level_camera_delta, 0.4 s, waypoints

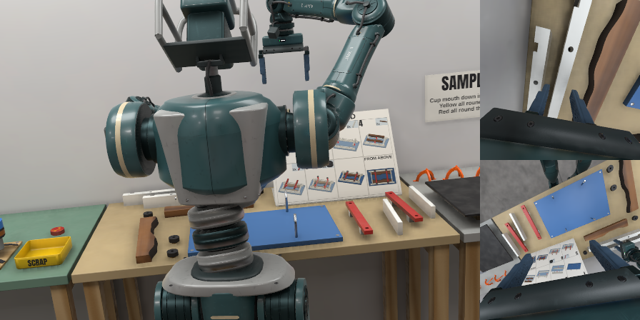R 111 207 1594, 0 100 0, -99 0 13, 110. L -195 580 1861, 1 100 0, 5 0 -100, 40. Base. Camera 1550, -2 26 96, 100 9 0

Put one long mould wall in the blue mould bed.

R500500500 L501546499500500500500 B500500500
